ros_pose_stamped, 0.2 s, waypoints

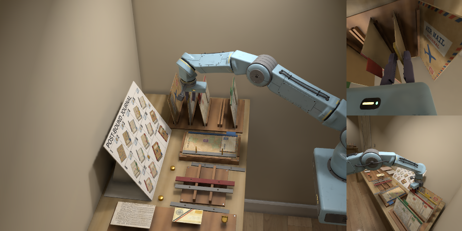R 717 -302 134, 5 -17 -98, 100 0 5, 17. Base. Camera 455 1249 1240, 17 -78 -61, -98 -17 -5
pose: {position: {x: 0.7170, y: -0.3022, z: 0.1340}, orientation: {x: 0.706, y: 0.703, z: -0.043, w: 0.076}}
gripper: {position: 0.0168}
base: {forward: 0.0000, left: 0.0000, turn_left: 0.000}

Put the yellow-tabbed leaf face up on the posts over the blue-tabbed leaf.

pose: {position: {x: 0.7085, y: -0.3025, z: 0.1343}, orientation: {x: 0.705, y: 0.704, z: -0.059, w: 0.062}}
base: {forward: 0.0000, left: -0.0002, turn_left: 0.000}
